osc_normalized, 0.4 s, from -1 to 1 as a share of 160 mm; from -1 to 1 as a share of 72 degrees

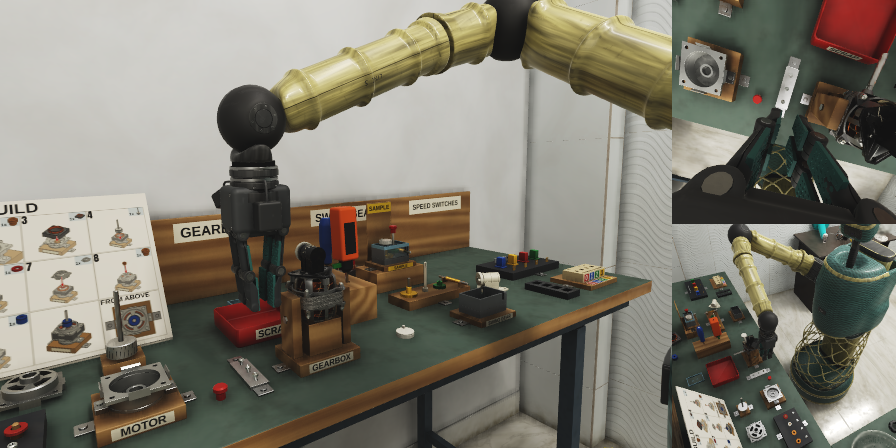R 645 55 142, 4 -1 -100, -19 -98 0, 18. Base. Camera 156 366 315, 72 -68 -14, -69 -72 -3

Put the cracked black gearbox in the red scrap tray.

[-0.029, -0.262, 0.460, -0.047, -0.231, 0.002, -0.03, 0.000, 0.000, 0.000]
